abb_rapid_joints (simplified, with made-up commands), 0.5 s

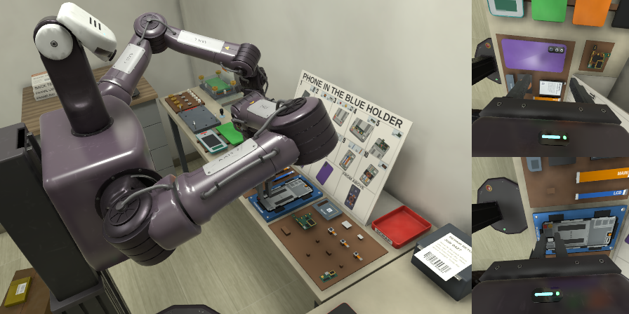R joints 110 11 -111 103 -69 15 91, 420 5 49, 1 1 -100, 100 0 1, 16. L joints 124 34 -131 94 -68 27 55, 527 222 97, 0 0 -100, 100 0 0, 81. Torso joints 677. Base. Camera 75 -651 723, 31 75 -58, 88 -45 -11
T_ROB_R: MoveAbsJ [110.0,11.3,-110.7,103.0,-69.0,14.8,91.0], v10, fine, tool0;
T_ROB_R: g_MoveTo 16.0;
T_ROB_L: MoveAbsJ [124.4,34.0,-131.2,93.9,-67.9,26.6,54.7], v10, fine, tool0;
T_ROB_L: g_MoveTo 81.0;
Set_torso [677.0];
Set_base [0.0,0.0,0.0];

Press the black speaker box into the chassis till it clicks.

T_ROB_R: MoveAbsJ [110.1,16.3,-111.8,107.0,-69.2,13.4,89.4], v80, fine, tool0;
T_ROB_R: g_MoveTo 12.5;
